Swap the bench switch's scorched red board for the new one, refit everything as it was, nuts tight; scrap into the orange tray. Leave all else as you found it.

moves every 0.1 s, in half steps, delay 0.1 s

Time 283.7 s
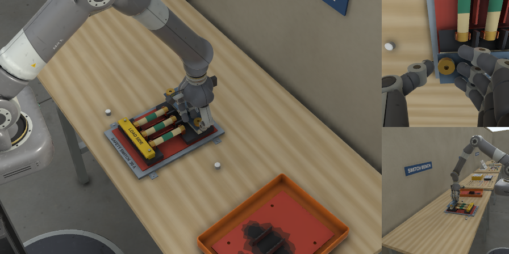C549 R492835554500600500434500575037t500469676i530528678m500530678r470528678e438688525

R501502503500386500500m500489500r500491501
R501500503500404500500i500495500m500494500r500495500
R500502500500448500500t500506500i500494500m500499500r500494500
Rt500502499i500498499m500497498r500498499
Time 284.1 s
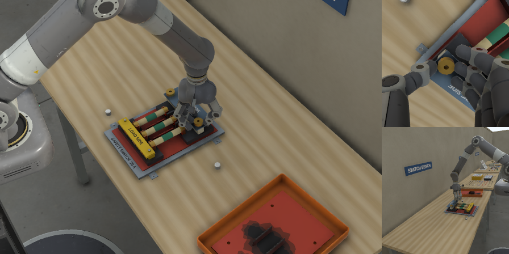C549 R492835554500600500401500517027t500475676i530522678m500526679r470521678e441689519

Rt500504498i500498499m500494498r500497499
Rt500507497i500497498m500492497r500497498
R501500498500520500500t500508497m500492498r500497499
R499500497500564500500t500508497i500497499m500491498r500497499
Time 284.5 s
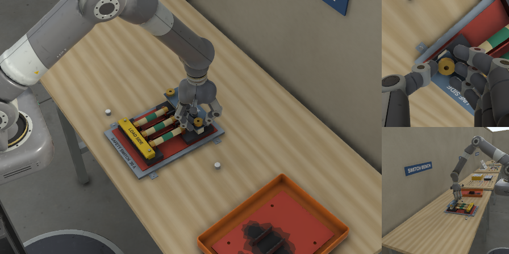C549 R492835554500600500405500530025t500477675i530520677m500525678r470518677e441689519

R499500497500602500500
R498500499500616500500t500507498
R498500499500616500500e478496547
R498500499500616500500r500499500
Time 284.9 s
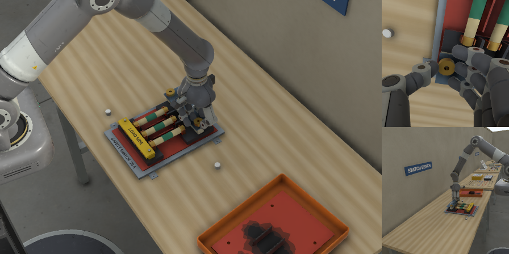C549 R492835554500600500452500588024t500477675i530519676m500525679r470516677e437688527

R497500501500616500500
R497500501500616500500
R497500501498616499500
R497500501498614499500
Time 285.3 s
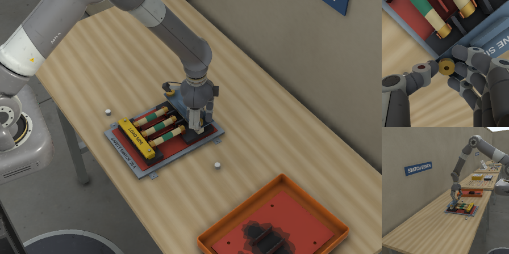C549 R492835554500600500549500587024t500477675i530518676m500525679r470516677e432689537

R497500501500614500500e475512549
R497500501500616500500
R499500502500616500500
R499500502500616500500
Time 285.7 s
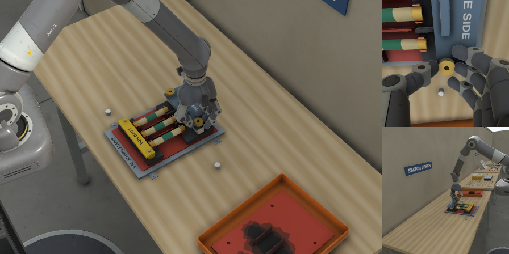C549 R491835554500600500599500516024t500477675i530518676m500525679r470515677e426692547

R499500502500614500500
R501500503500614500500e472526552
R501500503500616500500
R501500503500616500500
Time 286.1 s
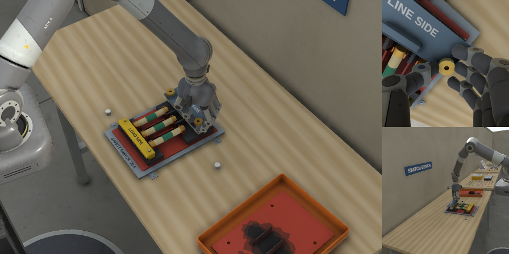C549 R491835555500600500582500442024t500477675i530518676m500525679r470515677e420697558

R502500501500616500500t500507498i500499500m500490497
R502500501500616500500
R502500501500614500500
R503502499500612500500e474546544
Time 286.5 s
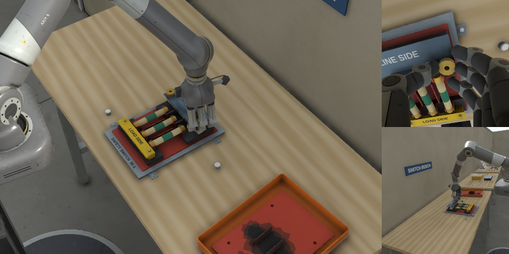C549 R492835555500600500495500400024t500478675i530518676m500525679r470515677e415705568

R501502498500610500500
R501500498500610500500
R501500498500600500500t500505498m500492498r500499500
R500500500500558500500t500501500m500498500r500499500
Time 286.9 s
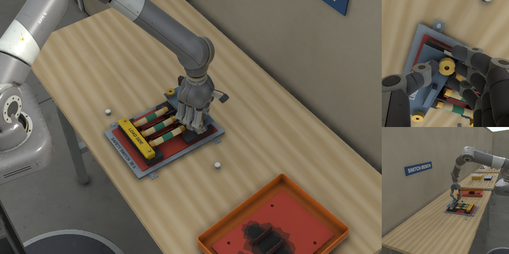C549 R492835555500600500427500431025t500477675i530518676m500525679r470515677e410715576

R500498500500508500500t500499500i500501500m500501500r500501500
R498494499500450500500t500498500i500503500m500502500r500503500
R498492499500406500500t500496499i500504500m500503499r500505500
R498494499500390500500t500495499i500506500m500504499r500507500
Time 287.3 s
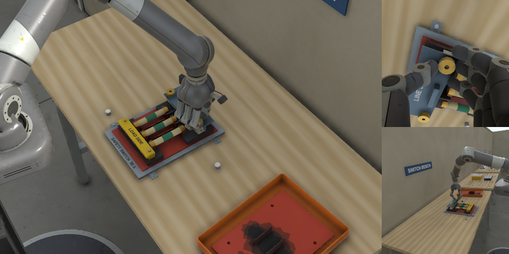C549 R492834555500600500465500406030t500475675i530520676m500528679r470518676e412710573

R498498499500390500500t500494500i500507501m500504499r500510501e520460467
R498500499500388500500t500495501i500507501m500501500r500509501
R498500499500386500500i500505501m500499500
R498498499500384500500i500503501
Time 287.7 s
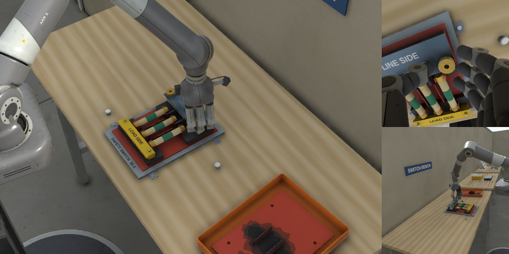C549 R491834555500600500549500413037t500470676i530528677m500530678r470527677e417701564

R498498499500384500500r500502501
R498500499500384500500
R499500497500386500500
R499500496500386500500e523478457
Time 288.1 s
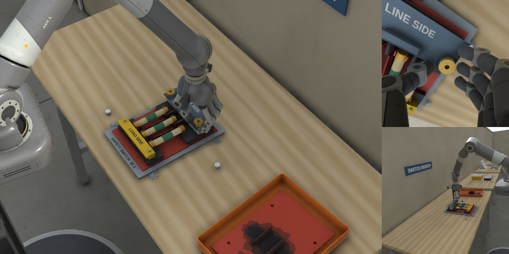C549 R491834555500600500596500474037t500469676i530529678m500529678r470529678e423694553

R501500496500384500500
R501500498500384500500
R501498498500384500500
R501500498499386502500
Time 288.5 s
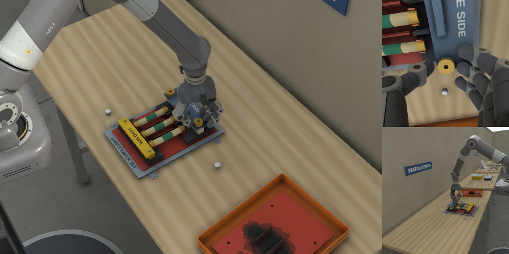C549 R491834554500600500573500568037t500469676i530529678m500529678r470529678e428690543

R501500498500386500500
R503500499500384500500e520492460
R501500498500386500500
R502500501500386500500
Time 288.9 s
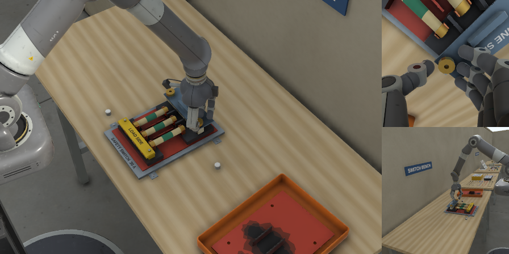C549 R492834554500600500504500600037t500469676i530529678m500529678r470529678e433688534

R502502501500384500500
R502504501500384500500
R502504501500386500500t500503500i500497500m500496500r500496500
R502502501500386500500t500505500i500495500m500494500r500495500e519506464
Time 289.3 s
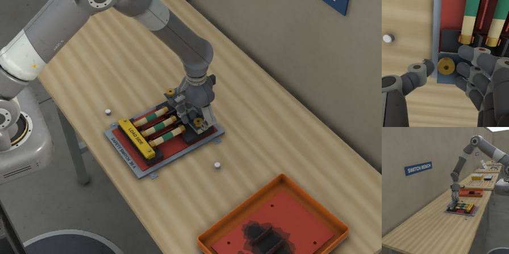C549 R492835554500600500425500566036t500470676i530528678m500529678r470528678e438688524

R501502503500390500500r500494500
R499502502500430500500t500505500i500495500m500494500r500494500
R500500500500476500500t500505500i500495500m500500499r500494500
Rt500505500i500495500m500500499
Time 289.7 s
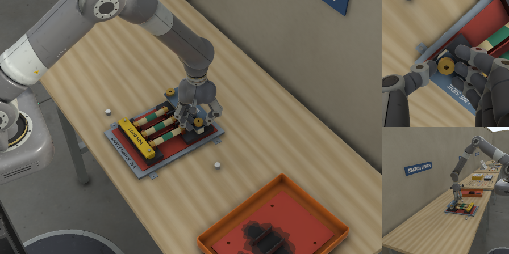C549 R492835554500600500402500517027t500475676i530522678m500525679r470521678e441689519

Rt500502499i500500499m500496498r500499499
R500500500500506500500t500505498i500499499m500493499r500499499
R499500497500544500500t500506497i500499499m500492498r500498498
R499500497500590500500r500498499
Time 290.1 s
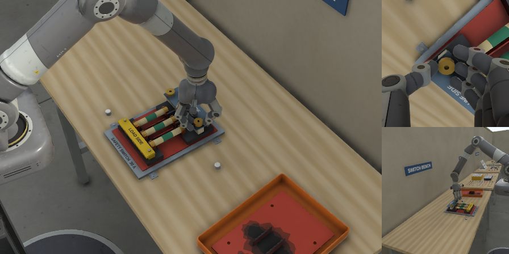C549 R492835554500600500405500531025t500477675i530520677m500525678r470519677e440689520

R498500499500614500500t500507497i500498499m500491498r500497499
R498500499500618500500t500507498i500498500
R498500499500616500500e478498547
R498500499500614500500i500499500
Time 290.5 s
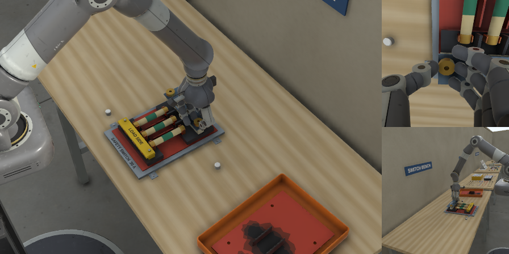C549 R492835554500600500464500593024t500477675i530518677m500525679r470516676e436688529

R497500501500616500500t500507498i500499500
R497500501500616500500
R498500499500616500500
R499500502500616500500e474512550
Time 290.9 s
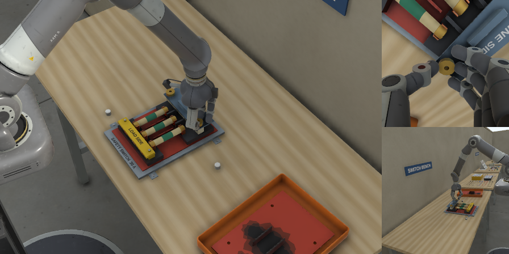C549 R491835554500600500551500586024t500478675i530517677m500525679r470516676e431689538

R499500502500614500500
R499500502500614500500
R499500502500616500500
R499500502500616500500
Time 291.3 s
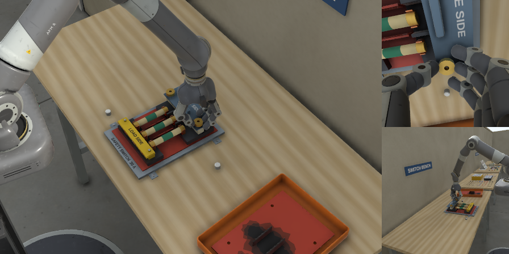C549 R491835554500600500600500503024t500477675i530517677m500525679r470516676e425692549

R499500502500616500500
R500502500499614502500e473532554
R502500501499614502500
R502500501498616499500t500507498i500499500m500490497r500499500
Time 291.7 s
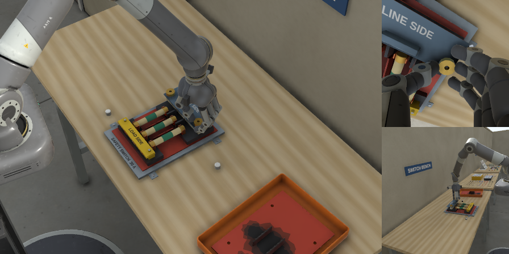C549 R491835555500600500565500424024t500478675i530517677m500525679r470516676e420699560

R502502501498616499500
R500502500500616500500
R501500498500614500500
R501500498500612500500
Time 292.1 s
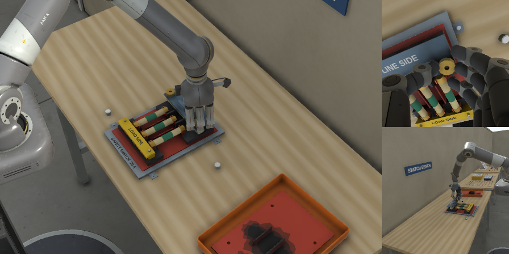C549 R492835555500600500493500400024t500478675i530517677m500525679r470515676e414707570

R501502498500610500500
R501500498500608500500e477550537
R500500500500576500500t500503499m500496499
R500498500t500499500m500501500
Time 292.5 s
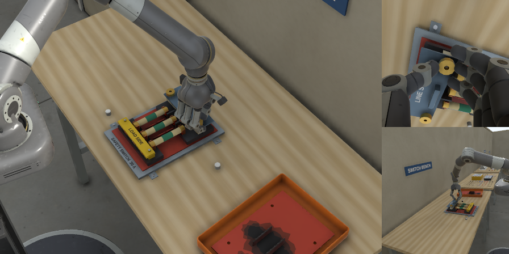C549 R492835555500600500427500432024t500478675i530517677m500525679r470515676e410716576

R498496499500472500500t500498500i500502500m500502500r500502500
R498494499500422500500t500497500i500504500m500503500r500504500
R498494499500394500500t500496500i500505500m500504500r500505500
R498496499500386500500t500493500i500509501m500505500r500510501
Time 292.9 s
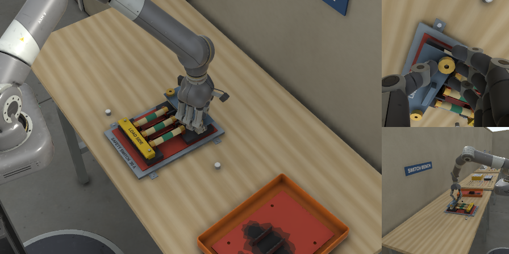C549 R492834555500600500467500406031t500475676i530520677m500528679r470518676e412710572

R497498501500386500500t500495500i500508501m500501499r500509501
R498498499500386500500t500496500i500507501r500508501
R498498499500386500500
R500500500500386500500m500499500e522468459
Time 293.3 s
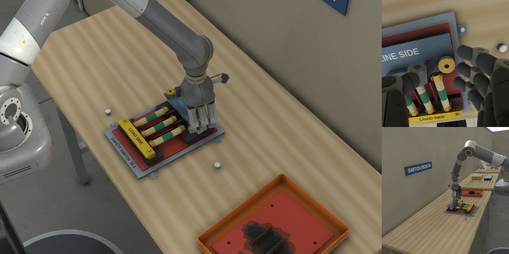C549 R491834555500600500552500415037t500469676i530528678m500530678r470528677e418700563

R501500498500386500500r500501501
R499500497500386500500
R499498497500386500500
R499498497500386500500
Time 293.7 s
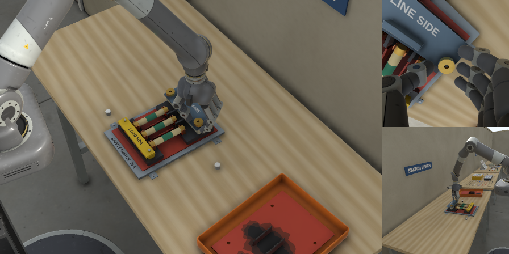C549 R491834554501600500600499498037t500469676i530528678m500529678r470529678e423693552

R501500498500386500500e523482457
R501500498499386502500
R501500498499386502500
R501500496500386500500
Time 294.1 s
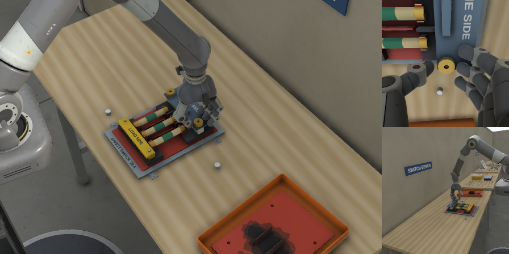C549 R491834554500600500565500576037t500469676i530528678m500529678r470529678e429690542

R501500496500386500500
R501500498500386500500
R502500501500386500500e522496461
R502498501499386502500
